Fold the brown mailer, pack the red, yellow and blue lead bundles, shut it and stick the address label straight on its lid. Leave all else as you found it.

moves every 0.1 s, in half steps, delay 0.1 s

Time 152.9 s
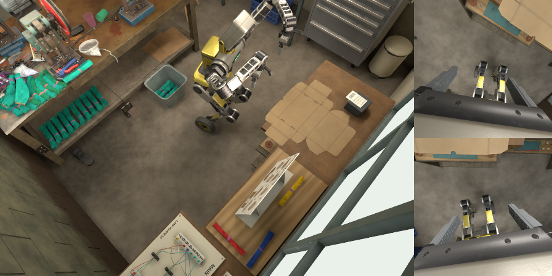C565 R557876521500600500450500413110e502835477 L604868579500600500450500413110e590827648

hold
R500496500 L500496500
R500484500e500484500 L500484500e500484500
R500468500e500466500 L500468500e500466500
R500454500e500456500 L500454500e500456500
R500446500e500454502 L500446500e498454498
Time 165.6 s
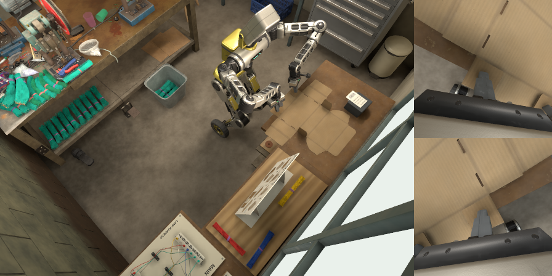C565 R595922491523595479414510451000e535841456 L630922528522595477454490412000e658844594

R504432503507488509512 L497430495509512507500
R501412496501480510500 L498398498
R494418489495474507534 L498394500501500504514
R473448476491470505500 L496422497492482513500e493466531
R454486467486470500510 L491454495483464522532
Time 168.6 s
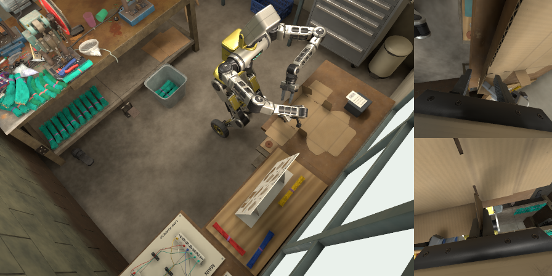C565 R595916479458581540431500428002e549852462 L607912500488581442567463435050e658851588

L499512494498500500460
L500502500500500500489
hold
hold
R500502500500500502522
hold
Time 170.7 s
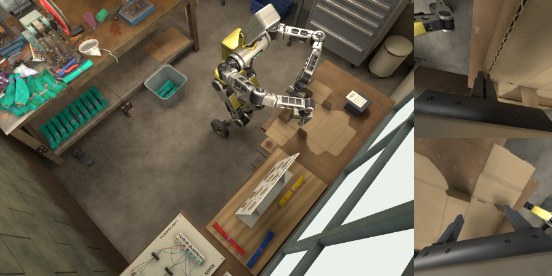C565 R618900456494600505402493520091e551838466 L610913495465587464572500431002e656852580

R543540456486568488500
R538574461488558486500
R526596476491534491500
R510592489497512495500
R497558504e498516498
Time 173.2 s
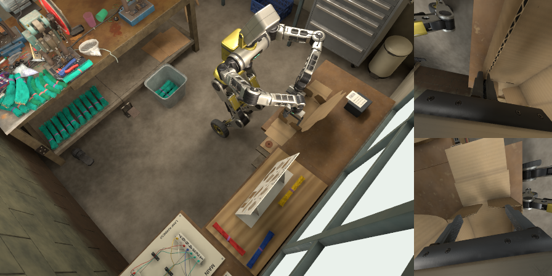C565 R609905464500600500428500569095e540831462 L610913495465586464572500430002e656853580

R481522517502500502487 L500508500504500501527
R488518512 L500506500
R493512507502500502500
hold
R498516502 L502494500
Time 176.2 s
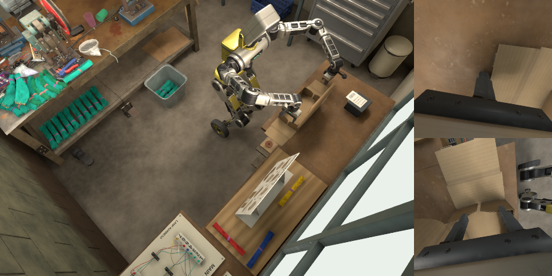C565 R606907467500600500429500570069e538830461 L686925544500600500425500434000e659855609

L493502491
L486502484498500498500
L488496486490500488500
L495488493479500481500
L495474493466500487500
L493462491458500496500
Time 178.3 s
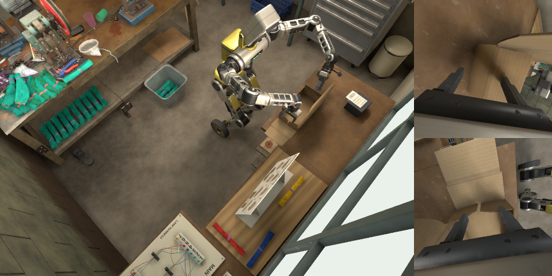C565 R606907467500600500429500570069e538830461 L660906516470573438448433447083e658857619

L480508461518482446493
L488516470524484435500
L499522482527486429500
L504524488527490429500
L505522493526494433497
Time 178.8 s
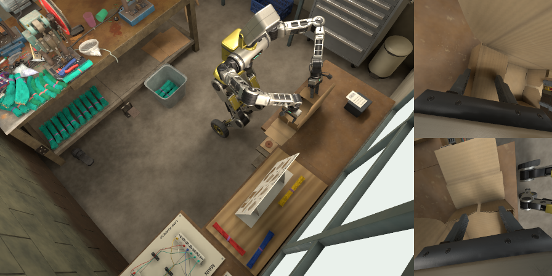C565 R606907467500600500429500570069e538830461 L655908508515586451432472432055e659847605

R498522500 L508522499526498449500
R498518500 L510528503525500465496
R498516500 L513532510524500475500
L514534512521500481489
L514524512514500488500
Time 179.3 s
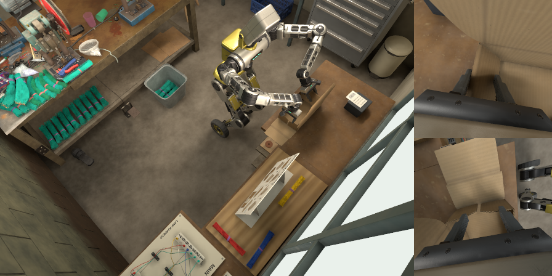C565 R606907467500600500429500570069e538830461 L656914508551580469431517430048e657845586

L509518509506500499490
R498516500 L509510507497498506486
L509512507492498511490
L507516505488498514490
L507518505485498518490e508512540
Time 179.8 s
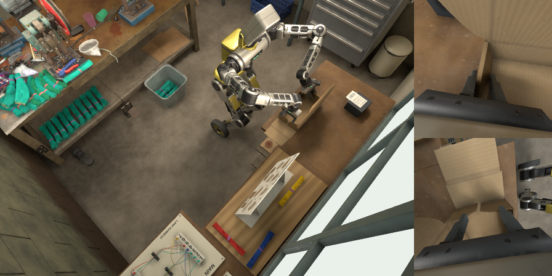C565 R606907467500600500429500570070e538830461 L658916510552580470431518430026e658846588

L506522503485498518490e507508537
L504522503488498514491e504512527
L504522503495498509493
hold
hold
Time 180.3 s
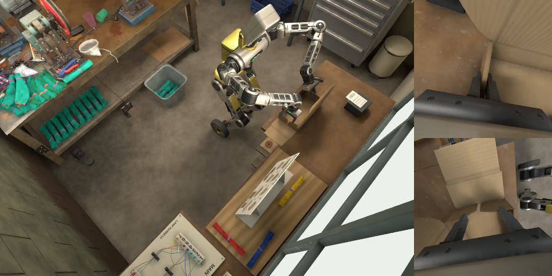C565 R606907467500600500429500570070e538830461 L658916510541581458430499429011e659847597

hold
L504526501504498501497
L504532501
L504542503
L504552503
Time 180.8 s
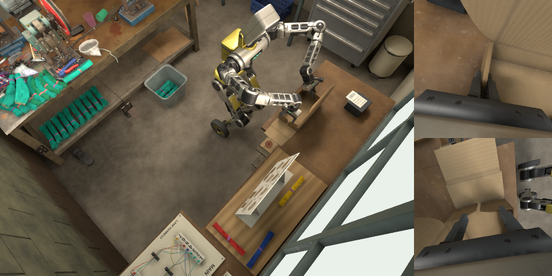C565 R606907467500600500429500570070e538830461 L658916510542580458430500429010e659847597

L502558502505500505500
L502554500
L502546500
hold
hold
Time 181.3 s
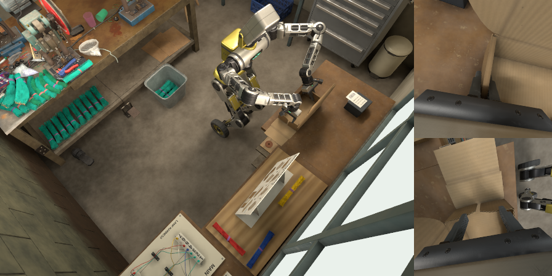C565 R606907467500600500429500570070e538830461 L658920510542581459430501429009e659849595

hold
L502540500502500502504
hold
hold
L506534499498498498500
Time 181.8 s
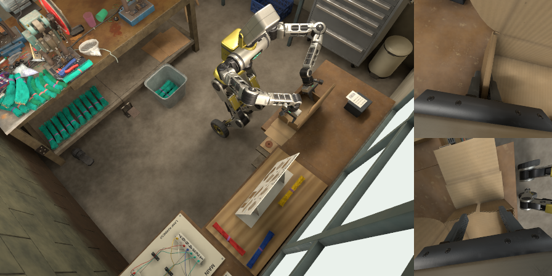C565 R606907467500600500429500570070e538830461 L658921511540583460429500429013e659849595

R500510500 L506530499
R498492500 L506522499
R498472502500498500500 L506512499
R500456500 L506500499
R502460500 L506494499497498495487
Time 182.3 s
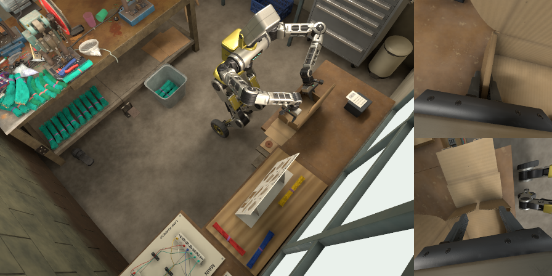C565 R605903468500600500428500570070e537828461 L658921511539583461429500429013e659849596

L506494499
R500494500
hold
R495504491500490500460 L509500507
R480516473500468500460 L525500524
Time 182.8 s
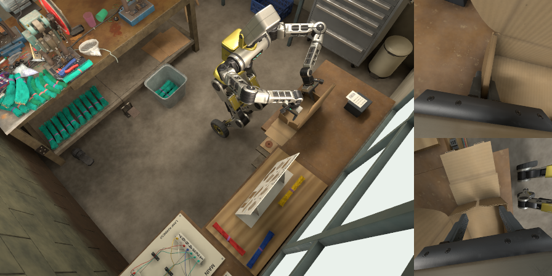C565 R605899467500600500428500569067e536826461 L658920511540582460430500429009e659849596

R466520457500446500460 L539500538
R460516454500432500500e461516478 L544500545
R460512456500426500494e460512482 L539502538
R462514458500424500500 L521508521
R466518459500424500495 L507512505
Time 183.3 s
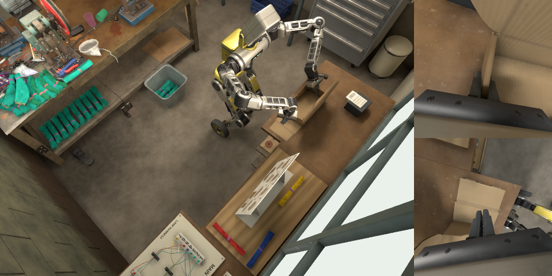C565 R596903457500600500402500521003e527830457 L668920520540582460430500429009e659849607

R473526464500422500500 L500512500
R478532468500422502500
R482540471500422502500
R486544474500424500500e491524493
R487548476500424500500
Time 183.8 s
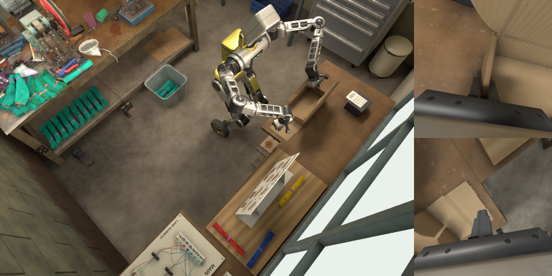C565 R590911448500600500412500452000e520837453 L668920520540583461430500429009e659849608

R491552480500434500500
R494562487500464500500
R497558493
R500534498
R502510500500500500500
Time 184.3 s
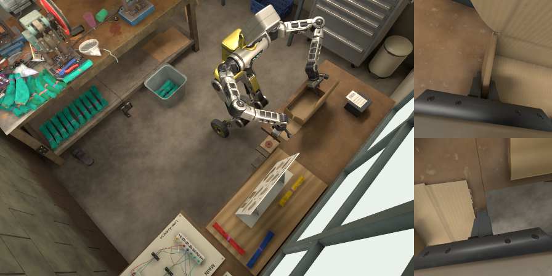C565 R588925444500600500435500424000e520845451 L668920520540583461430500429009e659849608

R502504500
hold
R506504503
R515504508
R521500509497502495500
R515494506486502486500
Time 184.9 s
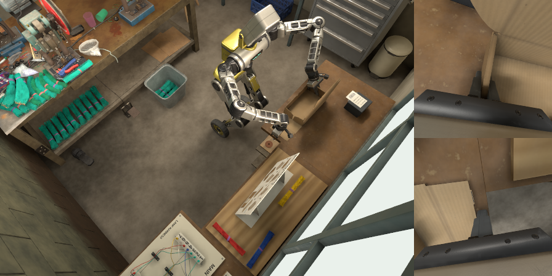C565 R589925445500600500435500424000e521845451 L668920520540583461430500429009e659849608

R506486503480502475500
R503472505487502464500
R507458507503502456500e420490494 L500510500
R512442512521502455500
R515436518535502457500
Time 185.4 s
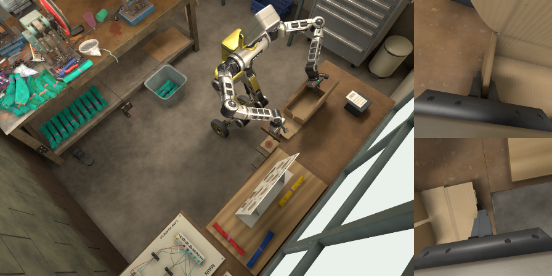C565 R591918446528596492435513425000e509842450 L668920520540583461430500429009e659849608

R521436523544498460500
R526436526546498462500
R535436534543504472500
R542446541535508483510
R548468544522504491509
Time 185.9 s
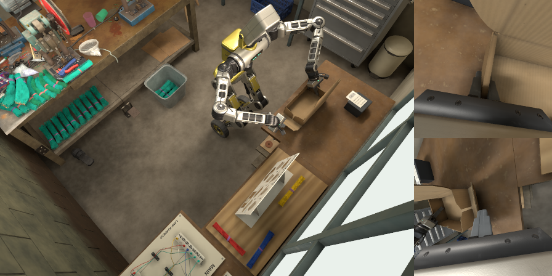C565 R598900453557578525445559441000e496848450 L668920520540583461430500429009e659849608

R548492542510500498536e541496496
R548514542e549494497
R548532542502500498540e545500499
R550548542505500495532
R550544544505502495535
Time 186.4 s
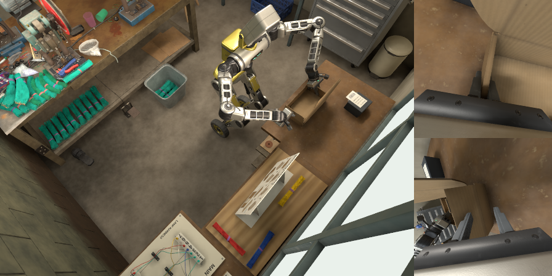C565 R610902464560574531447565446062e506847450 L668920520540583461430500428009e659849608

R550520542496504497500
R549500540481506505478
R544500531459512514500
R535510521440516519491
R523518507428516524500e610410561
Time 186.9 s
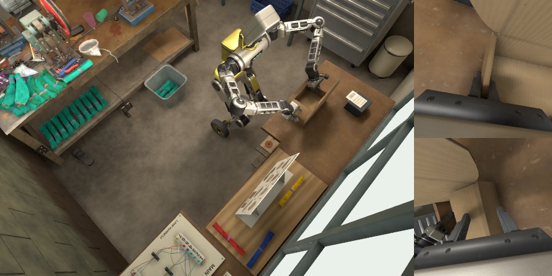C565 R622906474558581513440553439055e521841452 L668920520540583461431500428009e659849608

R514522498423514527500e611446567
R509520495427510526500
R505520495438504525497
R497524491454500525500
R492530489468500524497e550518534
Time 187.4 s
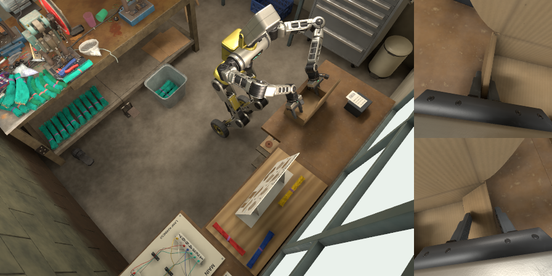C565 R625911475539582458430496429052e549826469 L668920520540583461431500428009e659849608

R488532486476502523500e536526519
R488526486483502520488e525526512
R488516486e508516501
R491512491500500500486e494510489
R491510491507500495500e480510475
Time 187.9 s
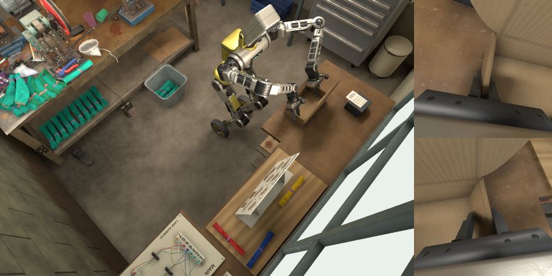C565 R623916472527579445432476431036e557830474 L668920520540583461430500428009e659849608

R493514493511502492490e472516468
R493516493516502486490e469516467
R493518493518502485490
R495520495516502488490
R497520495511502492492
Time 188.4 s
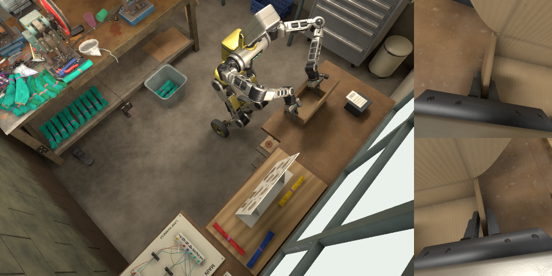C565 R622916471539581457431496428014e549832467 L668920520540583461430500428009e659849608

R496518497504504499495
R497518495502504502500
R496518497
R496520497
R496524497
R497532495
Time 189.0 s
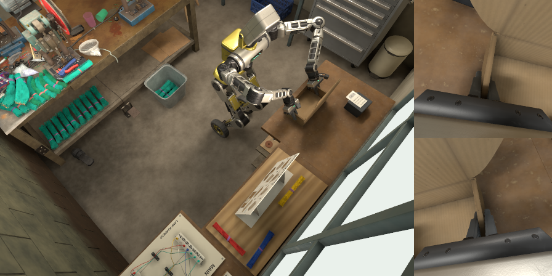C565 R622917471543581460430501428009e546833464 L668920520540583461430500428009e659849608

R497542495
R496548497
R496548497
R496544497
R496544497
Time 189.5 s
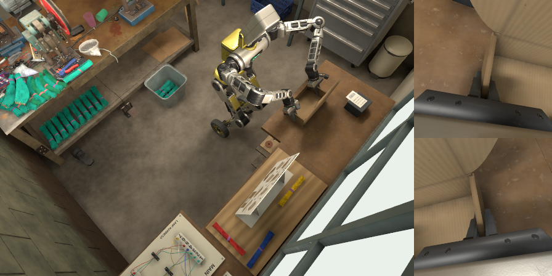C565 R622920471542581460430501428010e547835464 L668920520540583461431500428009e659849608

R497542495500502502500
hold
hold
R499540496500502500506 L498510498498502498513
hold
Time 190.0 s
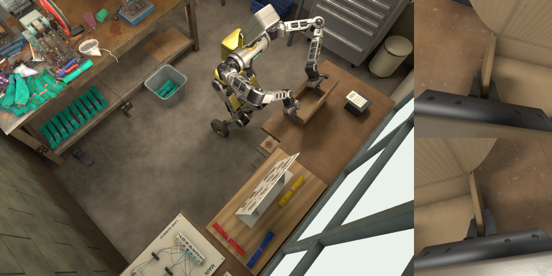C565 R622920472541582460430500428012e547836464 L668920520540583461430500428014e659849608

hold
R499536494
R499530494494502497510 L500508498498500498504
R499510492 L503502492
R497484495 L503484492500502500500
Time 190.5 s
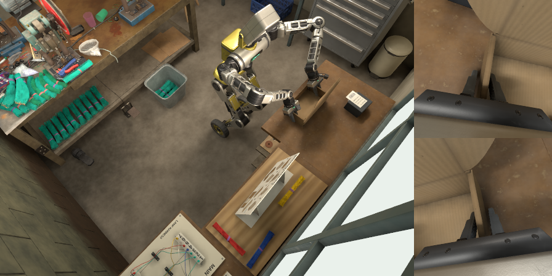C565 R622921472540584463430501428025e547836464 L668920520541582460430500429026e659849608

R489448506 L491442505
R479414519 L474402522e492456541
R474402526 L465386533e487452545
R472410524500502498503 L463398533497494504503e486460538
R465420519506510499500 L463424529495476518500
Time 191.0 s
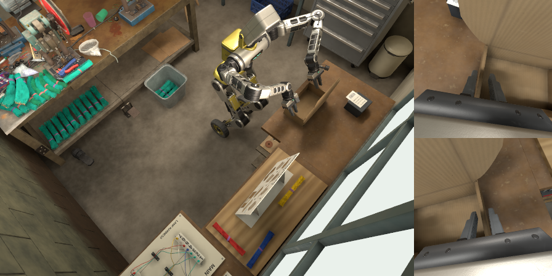C565 R617904476541582460430500429026e541826464 L663900524540582459429500429026e657842614

R456432510514520498504 L462448525492456529504
R448454498525534498500e443476488 L460466522490444537500
R441470487533544497504e438488483 L461472518490438539504
R440474483535550497500 L461474518492436537500
R440474483535552497505 L461474518495434536504
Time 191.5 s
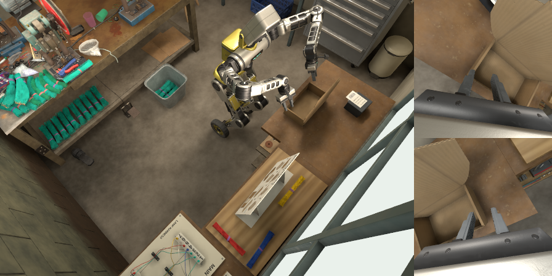C565 R604889476533588467413514452037e527818462 L653888531532589469470478407037e656837617

R438476483533554499500 L463472521495434536500
R438476483530554500505 L463472521497432534503e495478493
R438474483528554504500 L461472520500432530500e494474489
R440474483527554506504 L461474518502430529504e494476487
R440474483527556506500 L463474519502430527500e494478489
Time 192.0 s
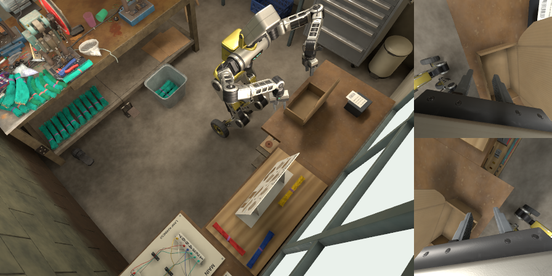C565 R587882471520596480402521504051e511818459 L642880536519596482537476410048e655831615

R438474483525556508505 L463472521504428525504
R438474483521556509500e455496503 L461470520507428523500
R438474483521558511504e459496506 L461472518509428522504
R438472485518558513500 L461472518511428520500
R445476486516550515500 L467474517512436516500
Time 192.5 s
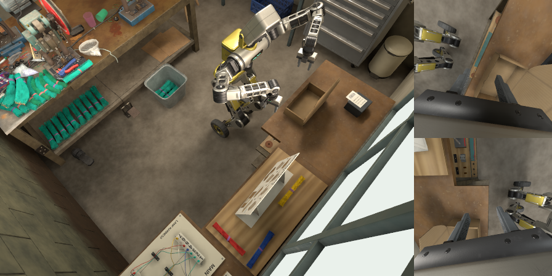C565 R571875467506600495418507557060e498818459 L632872541505600495588493453056e653825612

R471486492509528509500 L480484511507464507500
R492496497 L493498503502488502500
R500500500 L500502500
hold
B500500499
B500500493
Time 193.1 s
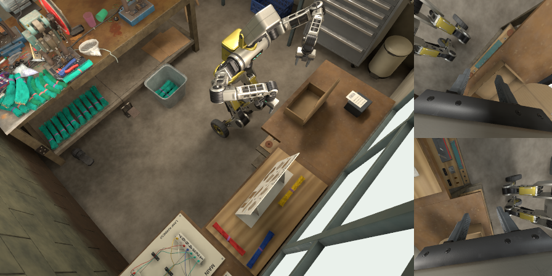C565 R565872465500600500429500571060e493819459 L629870543500600500597500474056e652823611

B500500483
B500500472
B500500462
R498500500 B500500452
R498500500500502500500 L500500498 B500500443
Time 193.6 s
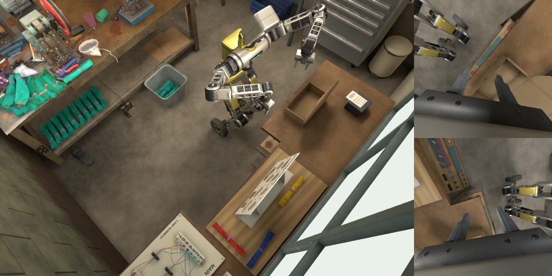C565 R557872464500600500435500576060e485819463 L626870536500600500594500467056e655823602

L498500498 B500500435
R498502500 B500500429
B500500425
B500500422
B500500420
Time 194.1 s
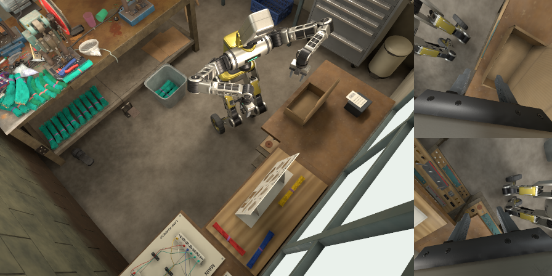C565 R530873462500600500456500590060e460819479 L615870515500600500583500445056e658823573

B500500419
B500500420
B500500423
B500500427
B500500433
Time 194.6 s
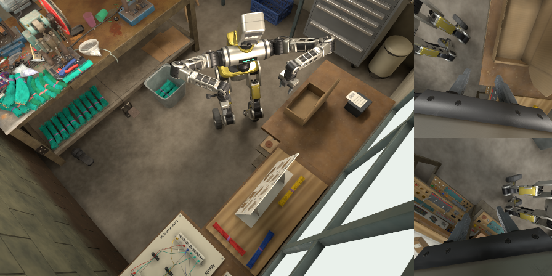C565 R498873469500600500484500599060e436819505 L595870495500600500564500423056e653823537

B500500440
B500500448
B500500457
B500500467
R502500498 L502500500 B500500477
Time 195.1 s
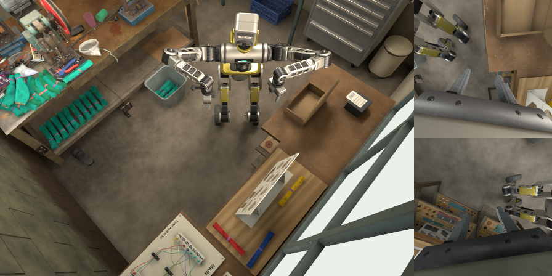C565 R477873479500600500505500600060e424819528 L577870485500600500546500411056e643823513

B500500488
L502500500 B502500493
B507500488
R500500498 B514500475
R498500498 B522499461
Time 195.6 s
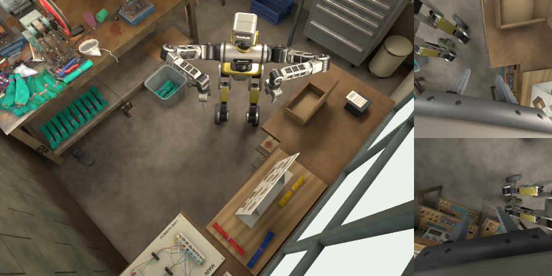C565 R472872482500600500511500599060e422819533 L573870482500600500541500409056e640823506

B528499449
R498502500 B533498440
L498500498 B537498432
R498500502 B540497427
B542497423
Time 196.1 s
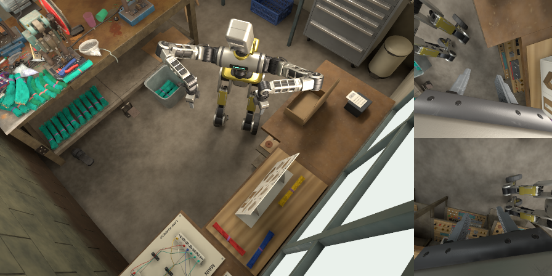C565 R453873481500600500530500596060e414819541 L552870461500600500522500403056e622823473

B543497423
B542497424
B539497428
L500500502 B536498434
B531498443
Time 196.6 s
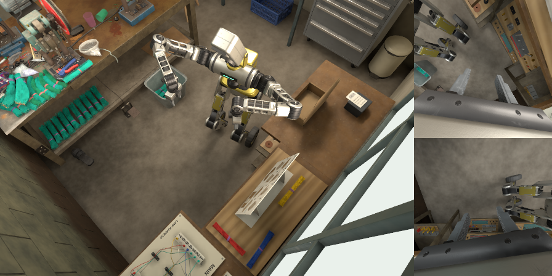C565 R426873486500600500555500584060e405819555 L515870440500600500494500400056e586823431

B526499453
R500500500 B519499464
B513500476
R502500498 B506500489
L504500501
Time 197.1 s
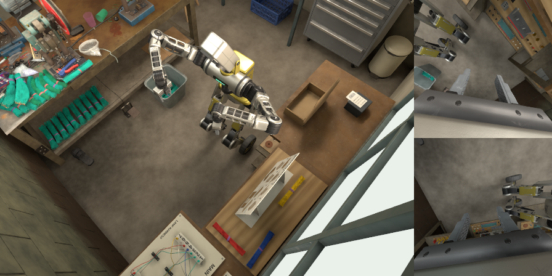C565 R411873493500600500568500574060e402819564 L492870433500600500478500402056e561823413

hold
hold
hold
L502480470499470508500
L505458442498442516500
